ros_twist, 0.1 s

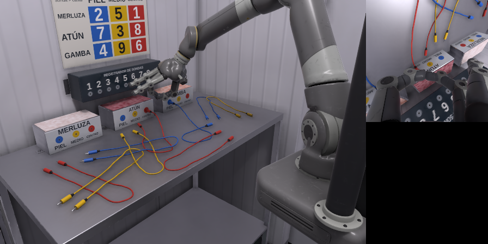R 704 145 127, 36 46 -81, 5 86 51, 0, tips 0 -13 158, 30 103 173, 0 5 156, -30 103 173. Base. Camera -266 682 475, 76 -52 -39, -58 -82 -2

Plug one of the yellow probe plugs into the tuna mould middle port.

twist: {linear: {x: 0.016, y: 0.029, z: -0.021}, angular: {x: -0.24, y: -0.05, z: 0.04}}
gripper: {position: 0.000}
thumb: {thumb_x: 0.000, thumb_y: -0.035, thumb_z: 0.015}
index: {index_x: 0.000, index_y: 0.023, index_z: -0.014}
middle: {middle_x: 0.000, middle_y: 0.040, middle_z: 0.020}
ring: {ring_x: 0.000, ring_y: 0.024, ring_z: -0.015}
cmd_vel: {linear: {x: 0.000, y: 0.000}, angular: {z: 0.00}}
